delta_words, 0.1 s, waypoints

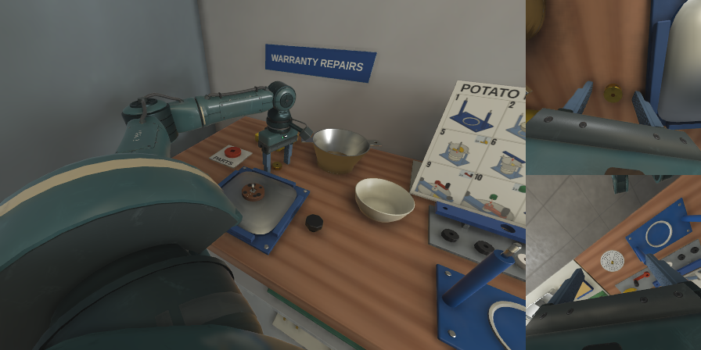R 478 135 -65, 0 100 0, -58 0 82, 110. L 45 376 542, 0 100 1, -78 1 -63, 71. Base. Head 55 38. Camera 1189, 0 61 79, 100 0 0

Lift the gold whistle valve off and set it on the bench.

R left 1 L up 3 tipnear 1 open 1 B500500500 E496500
